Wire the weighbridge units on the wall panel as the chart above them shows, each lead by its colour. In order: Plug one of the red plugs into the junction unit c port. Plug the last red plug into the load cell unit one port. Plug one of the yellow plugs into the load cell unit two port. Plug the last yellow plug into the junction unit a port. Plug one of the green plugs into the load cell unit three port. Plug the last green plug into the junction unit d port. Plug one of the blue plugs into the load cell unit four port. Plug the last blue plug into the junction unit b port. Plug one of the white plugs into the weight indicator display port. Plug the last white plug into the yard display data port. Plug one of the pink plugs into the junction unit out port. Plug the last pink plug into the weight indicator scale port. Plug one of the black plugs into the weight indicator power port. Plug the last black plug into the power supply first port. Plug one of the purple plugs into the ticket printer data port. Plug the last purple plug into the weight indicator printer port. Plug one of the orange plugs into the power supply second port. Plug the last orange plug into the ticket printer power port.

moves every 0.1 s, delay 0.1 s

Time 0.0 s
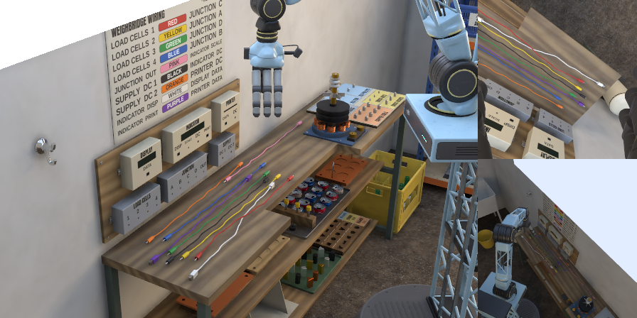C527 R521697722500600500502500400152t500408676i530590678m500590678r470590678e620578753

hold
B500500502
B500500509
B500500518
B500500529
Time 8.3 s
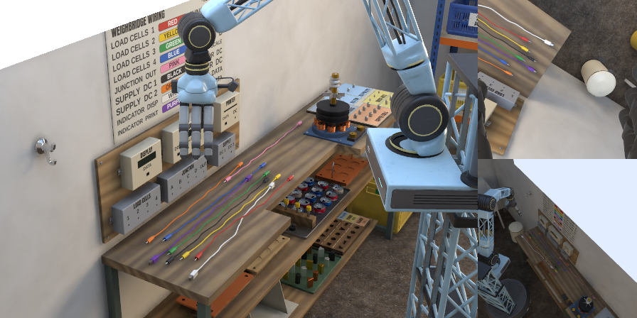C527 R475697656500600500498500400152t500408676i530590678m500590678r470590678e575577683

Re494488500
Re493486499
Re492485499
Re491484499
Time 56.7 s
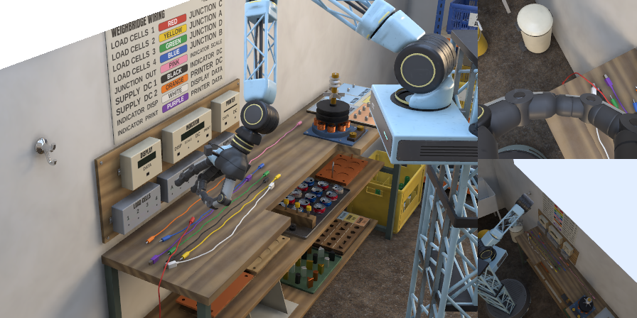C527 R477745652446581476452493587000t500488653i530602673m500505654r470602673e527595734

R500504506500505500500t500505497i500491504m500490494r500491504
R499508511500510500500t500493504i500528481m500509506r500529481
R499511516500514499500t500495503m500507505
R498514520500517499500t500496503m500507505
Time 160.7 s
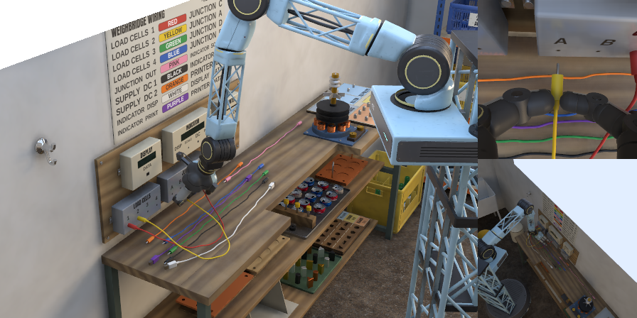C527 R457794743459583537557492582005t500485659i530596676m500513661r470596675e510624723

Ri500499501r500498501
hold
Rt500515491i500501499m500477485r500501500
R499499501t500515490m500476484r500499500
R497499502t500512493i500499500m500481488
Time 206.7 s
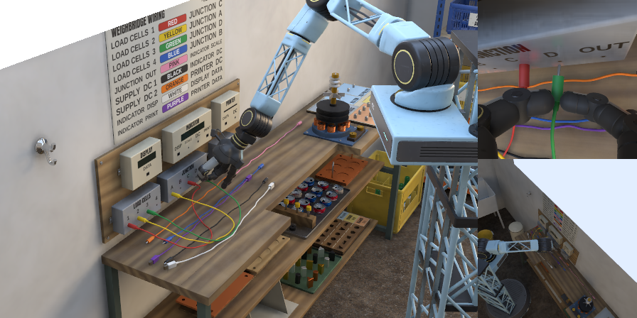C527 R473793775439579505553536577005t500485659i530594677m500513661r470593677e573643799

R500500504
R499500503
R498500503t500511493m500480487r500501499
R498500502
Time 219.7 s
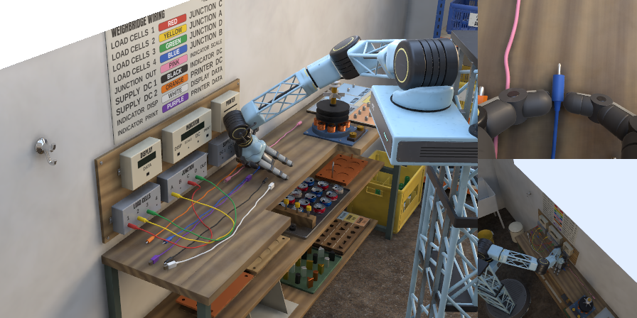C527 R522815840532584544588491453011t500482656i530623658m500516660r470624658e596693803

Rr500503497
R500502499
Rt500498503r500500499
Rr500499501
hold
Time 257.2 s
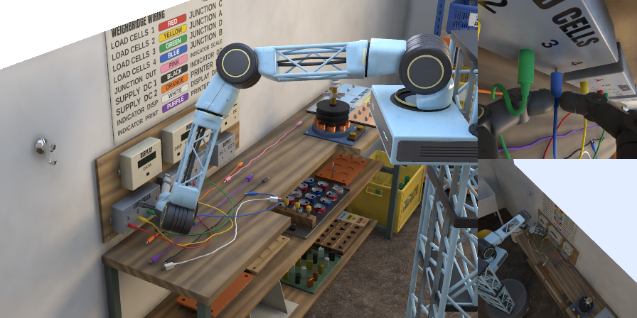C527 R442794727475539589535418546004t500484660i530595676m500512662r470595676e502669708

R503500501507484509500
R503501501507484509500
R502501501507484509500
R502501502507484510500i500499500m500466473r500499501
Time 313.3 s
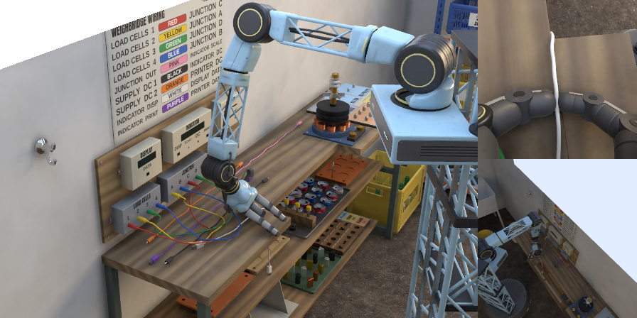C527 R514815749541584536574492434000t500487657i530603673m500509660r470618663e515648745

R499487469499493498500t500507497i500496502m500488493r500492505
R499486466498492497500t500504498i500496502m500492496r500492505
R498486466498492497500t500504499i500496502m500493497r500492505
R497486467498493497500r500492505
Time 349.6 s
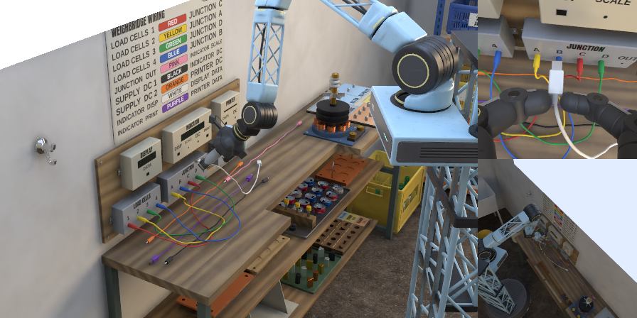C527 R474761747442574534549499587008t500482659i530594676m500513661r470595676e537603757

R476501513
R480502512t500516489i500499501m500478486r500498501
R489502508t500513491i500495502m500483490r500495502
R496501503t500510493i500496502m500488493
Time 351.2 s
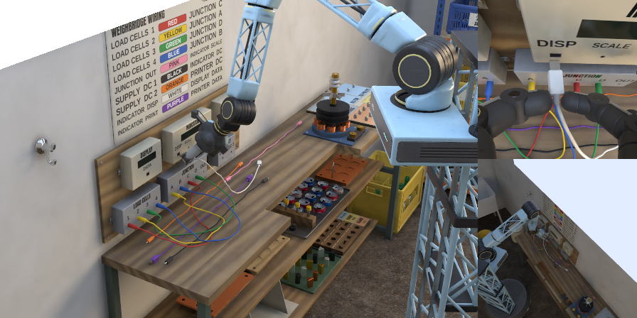C527 R463761753447575539556497583008t500483658i530594676m500514662r470594677e534602751

R498499500501502499500t500509495m500485491
R500500501
hold
hold
R500499500
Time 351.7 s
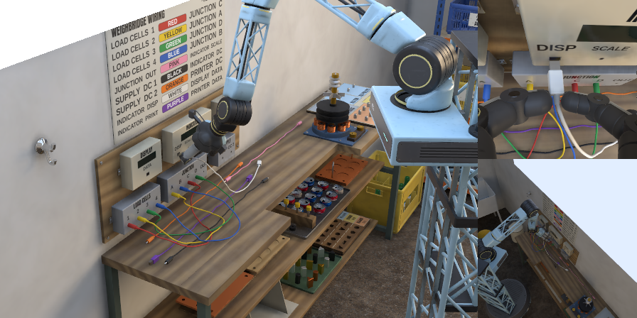C527 R462761753449575541558495581008t500483658i530594676m500514662r470594677e532601747

R499499501
R498499502
hold
R498500502
R497500502
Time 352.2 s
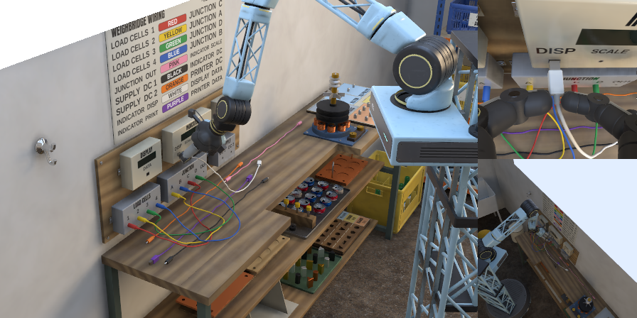C527 R462760754449575541558495581008t500483658i530594676m500514662r470594677e532601747

R497500502
R496500502m500484490
R496500503t500510494m500482488r500501499
Rt500512493m500479486
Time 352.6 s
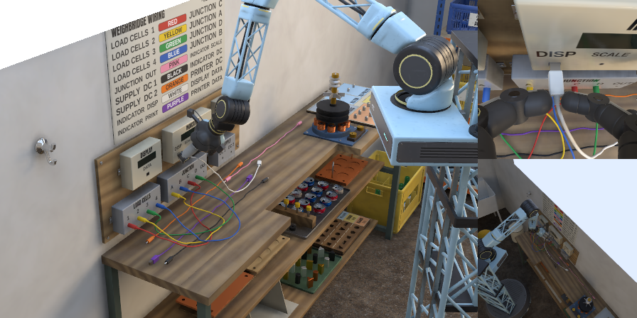C527 R461760754449575541558495581008t500483658i530594676m500514662r470594677e532601747

Rt500514492m500476484
Rt500515491m500474481
Rt500517490m500471479
Rt500518489m500470478
R498501502503500505500t500521487m500466473
R498502502507499511500m500466472
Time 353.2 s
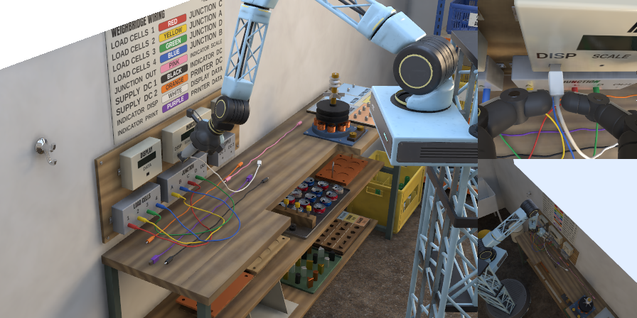C527 R461760754449575541558495581008t500483658i530594676m500514661r470595676e532601747

R499504501509498516500t500521486
R500503501510497518500
R500502500511497519500
R500503500511497519500
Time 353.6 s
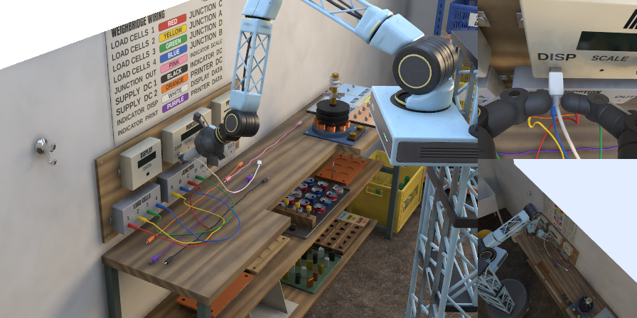C527 R460761755435560547557497582008t500482658i530594676m500514661r470595676e529611752

R499503500510498519500
R499503500510498519500
R500502500508498514500
hold
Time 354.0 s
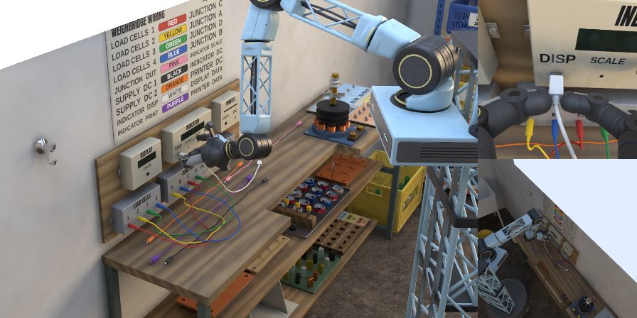C527 R460762755421535551554499584008t500482659i530594676m500513661r470595676e524629754

Rt500520486m500469476r500499501
Rt500518488i500499501m500472480r500498501
Rt500519487m500471478
Rt500516490i500495502m500476483r500495502
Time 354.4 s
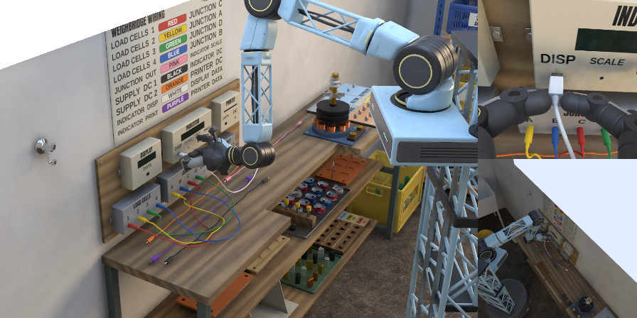C527 R460762755419528551553499585008t500482659i530594677m500513661r470594676e523633754

R499499501t500514491i500496501m500479486r500497501
R498499502t500515490i500499500m500477484r500499501
R496498503t500512492i500501500m500481488
R494499504t500514491i500502499m500479486r500502499
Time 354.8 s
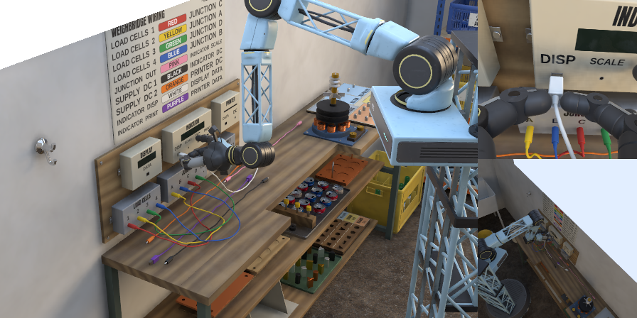C527 R460762755419528551553499585008t500482659i530591678m500513661r470592678e523633754

R493499505t500516490i500502499m500476483
R492500506t500518488i500502499m500473481r500502499
R491500507t500520487m500470478
R490500507t500522485m500467476
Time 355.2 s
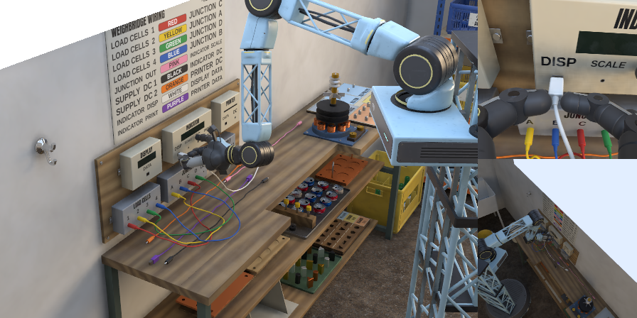C527 R459761755419528551553499585008t500482658i530593677m500513660r470593677e523632754

R490500508i500501500
R490500507
hold
hold
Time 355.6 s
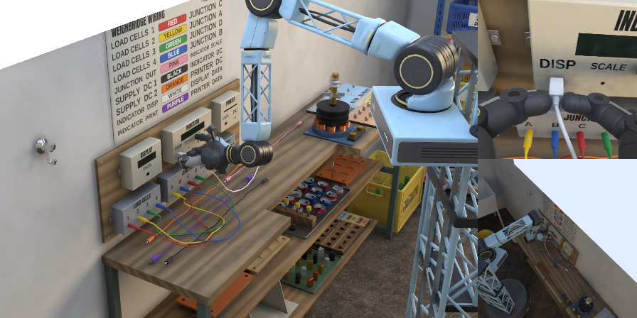C527 R458761756419528551553499585009t500482658i530594677m500514660r470594677e523632754

Rt500520488m500469479
R492500505t500509495m500484492
R494500504t500499500m500499500
R496500503m500500501
R497500502t500499500
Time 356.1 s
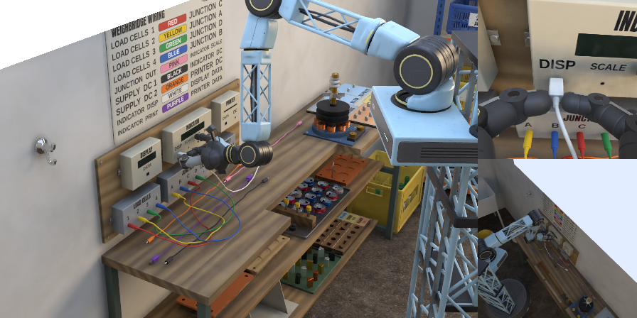C527 R458761756419528551553499585009t500482658i530594677m500514660r470594677e523632754

Rt500499501m500502501
Rt500498500
hold
R498500501500500500500m500501500
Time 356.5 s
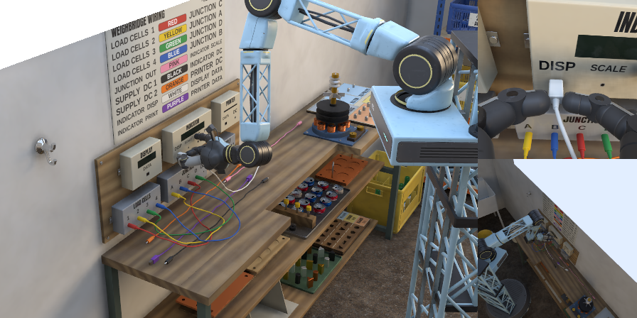C527 R457761757419528552553499585012t500480657i530595677m500515660r470594677e523633754

Rt500499501
hold
hold
Rt500501500
Rt500502500
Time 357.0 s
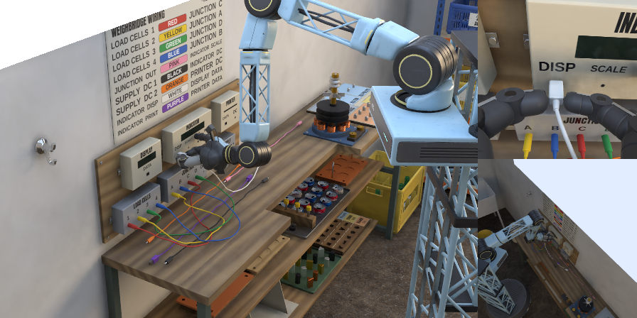C527 R457761757419528552554499584014t500480658i530595676m500516660r470594677e523633754

Rm500499500
hold
R500500500
R506494497t500501499
R512487494i500499500m500499499
R519480493499500499500i500501499r500502499
R524478497498502499500i500516492m500501500r500515492
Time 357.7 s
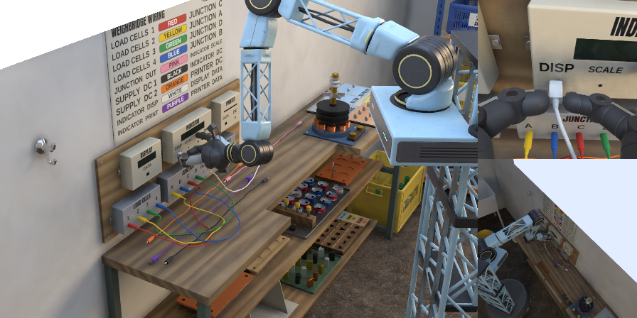C527 R459759756419528552554499584012t500480658i530594677m500516660r470594677e524630754

R529482513496506498500i500520489r500520489
R532488530494510496500i500522486r500522486
R533495542493513494500r500516489
R532499545493514494500i500511491r500511491
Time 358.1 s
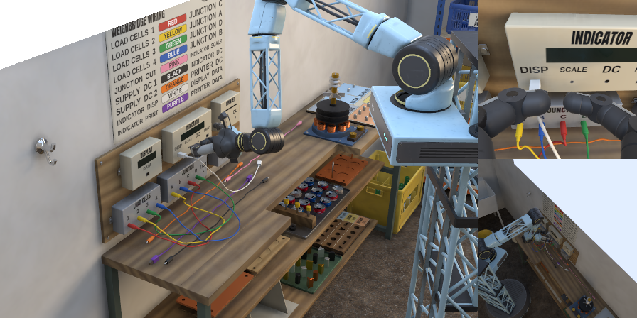C527 R471752760424533556560502580012t500481657i530612667m500516660r470612667e530621758

R532506544492514494500i500507494r500507494
R531511543492513493500i500505496
R531515543492513493500
R530518542492514493500
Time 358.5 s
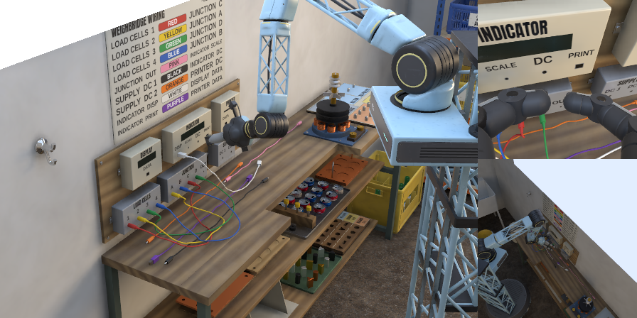C527 R484754778439545565574504567012t500481657i530623658m500516660r470623658e540614767

R530520541492514494500r500501499
R530520541492513494500
R531520543492513493500
R531520542492514493500
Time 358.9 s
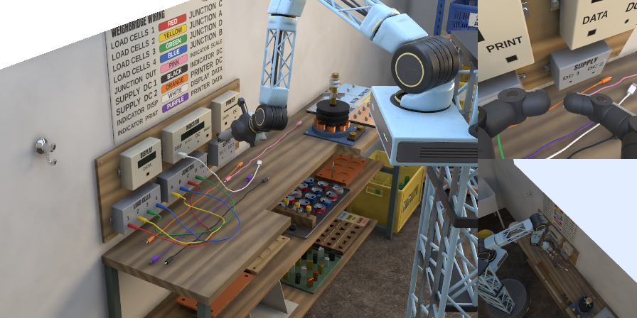C527 R496762795455557569585504552012t500481657i530624657m500516660r470624657e548613774

R529520541492514493500
R529520541492513494500m500501500
R530520542492513494500
R531520543491513493500
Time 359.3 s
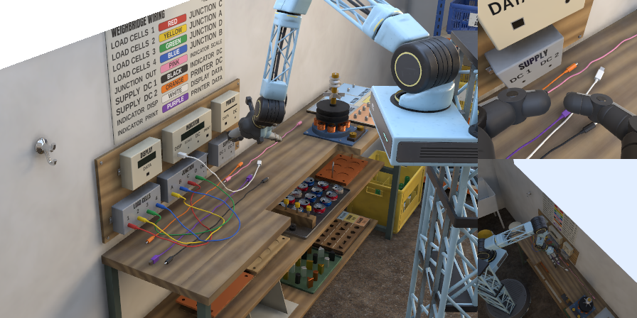C527 R508771812474568569594501535013t500481657i530624657m500517660r470625657e555613779

R529519542491513493500
R529519542492513494500
R525520538493512495500
R520521534494511495500
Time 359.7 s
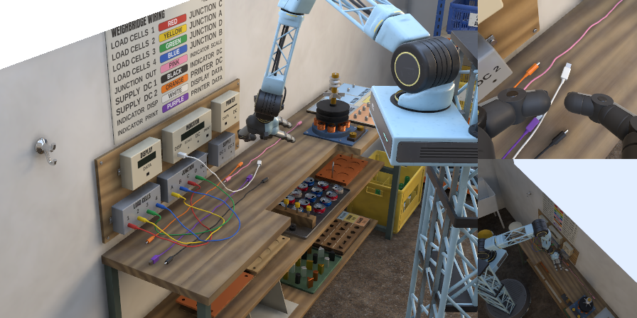C527 R521779830492577563598496517013t500481657i530624657m500517660r470625657e559616783

R508520524496507496500
R497518515
R495511507
R498505502
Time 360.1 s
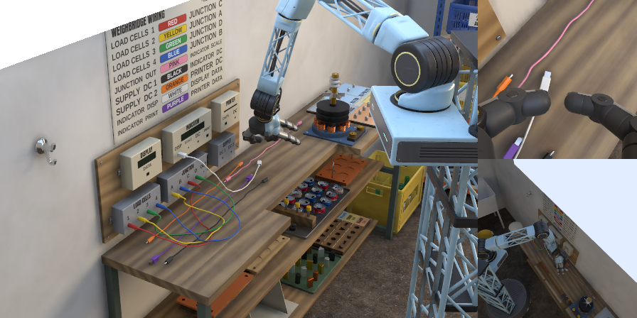C527 R525787841502581559599492508013t500481657i530624657m500517660r470625657e557622785

R500500500500500500500
hold
hold
R504508499503502499500t500498501m500501500
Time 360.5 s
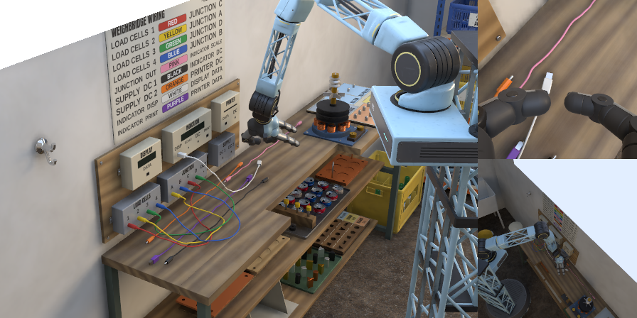C527 R525789841502581559599492507013t500481657i530624657m500517660r470625657e556624785

R508517499506503498500e493522503
R508529499507504497500t500497501m500503500
R505532503507504498500
R500532504505503499500t500498500
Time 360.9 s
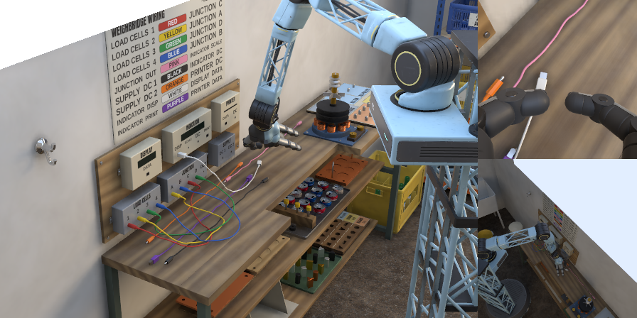C527 R527795841506577563599489503016t500479658i530624657m500518660r470625657e554631786

R495526507503501499500
R492520508
R493516507501500500500
R495509504
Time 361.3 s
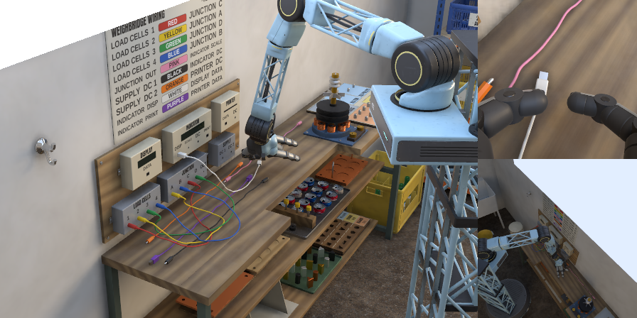C527 R526806844509574567599487500019t500478658i530624657m500520660r470625657e550644785

hold
hold
hold
hold
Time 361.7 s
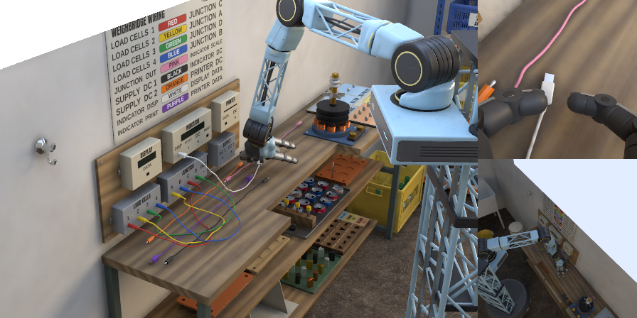C527 R524808845509574567599488500019t500478658i530624657m500520660r470625657e549647785

R497505499500503500500t500499500m500501500
R494509497500507500500
R492513496500508500500t500498500m500502500
R493511497500506500500
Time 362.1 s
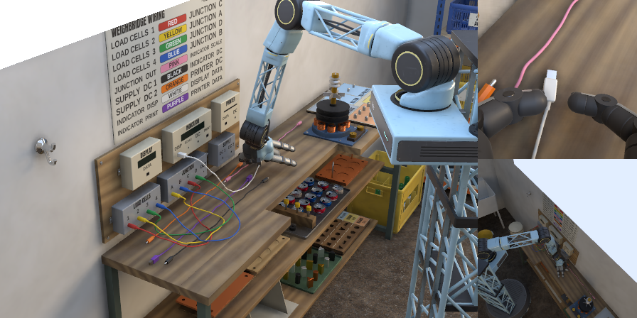C527 R523811844513574566599488494021t500477658i530624657m500521660r470625657e548650785

R497512498
R499510499500501500500
R500506500
hold
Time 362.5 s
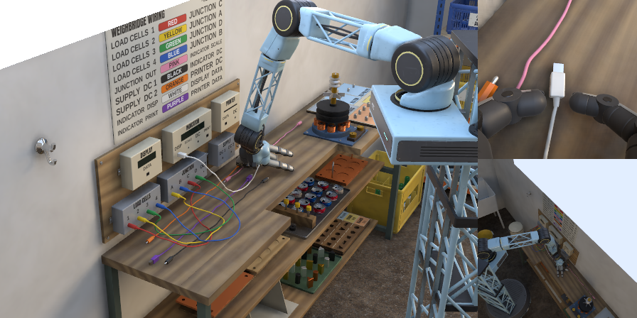C527 R522814844516574566599488490022t500477657i530624657m500522660r470625657e546655783

hold
hold
Rt500498502
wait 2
Rt500503501m500496499
Rt500504501m500494500
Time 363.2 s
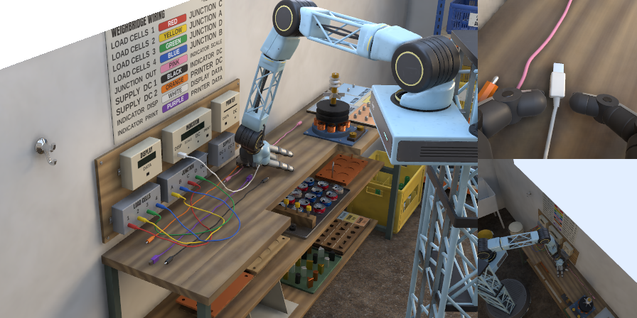C527 R522814844515574566599489490022t500477657i530624657m500522660r470625657e546655784

hold
Rt500504501m500495500
Rm500495500
Rt500503500m500495499
